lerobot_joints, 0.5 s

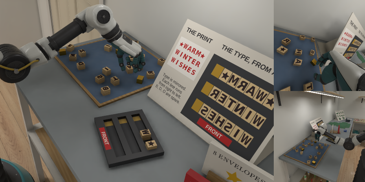R joints 43 2 72 -21 -82 36, 633 -312 76, -1 0 -100, 76 -65 0, 29, tips 15 25 125, 23 69 126, 6 69 125, -10 40 66, -22 39 60. Torso joints 312. Base. Camera 66 -984 635, 54 59 -60, 77 -64 6
{"j1.pos": 43.1, "j2.pos": 2.0, "j3.pos": 72.3, "j4.pos": -21.4, "j5.pos": -82.5, "j6.pos": 36.4, "grip.pos": 30, "thumb_x.pos": 15.0, "thumb_y.pos": 24.9, "thumb_z.pos": 124.8, "index_x.pos": 23.4, "index_y.pos": 68.5, "index_z.pos": 125.7, "middle_x.pos": 6.3, "middle_y.pos": 68.7, "middle_z.pos": 125.5, "ring_x.pos": -9.9, "ring_y.pos": 39.9, "ring_z.pos": 65.6, "little_x.pos": -21.6, "little_y.pos": 39.2, "little_z.pos": 59.8, "t1.pos": 312.5, "forward.pos": 0.0, "left.pos": 0.0, "turn_left.pos": 0.0}

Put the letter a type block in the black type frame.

{"j1.pos": 44.5, "j2.pos": -0.1, "j3.pos": 70.6, "j4.pos": -18.9, "j5.pos": -79.5, "j6.pos": 29.1, "grip.pos": 30, "thumb_x.pos": 14.9, "thumb_y.pos": 25.0, "thumb_z.pos": 124.8, "index_x.pos": 23.4, "index_y.pos": 68.5, "index_z.pos": 125.7, "middle_x.pos": 6.3, "middle_y.pos": 69.3, "middle_z.pos": 125.4, "ring_x.pos": -9.9, "ring_y.pos": 40.0, "ring_z.pos": 64.9, "little_x.pos": -21.4, "little_y.pos": 39.3, "little_z.pos": 60.0, "t1.pos": 312.5, "forward.pos": 0.0, "left.pos": -0.1, "turn_left.pos": 0.0}
